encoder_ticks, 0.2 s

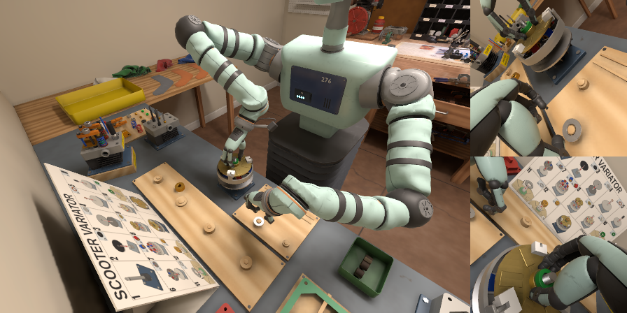R joints 116 47 -108 133 -151 88 -83, 417 -78 112, 0 -3 -100, 100 -6 1, 23, tips 12 20 104, 20 55 105, 5 56 105. L joints 50 35 -32 95 108 -97 -12, 485 81 50, 0 0 -100, 0 100 0, 27, tips 13 -12 91, 13 -66 91, 5 -37 63. Torso joints 231. Base. Camera 770 292 580, -52 -54 -66, -70 71 -4
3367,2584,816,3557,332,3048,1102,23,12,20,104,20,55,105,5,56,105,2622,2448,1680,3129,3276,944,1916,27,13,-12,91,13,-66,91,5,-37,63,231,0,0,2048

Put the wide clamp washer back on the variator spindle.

3363,2579,813,3555,326,3049,1107,7,13,34,101,19,47,103,5,50,103,2622,2448,1680,3129,3276,944,1916,27,13,-12,91,13,-67,92,5,-37,63,231,0,0,2048
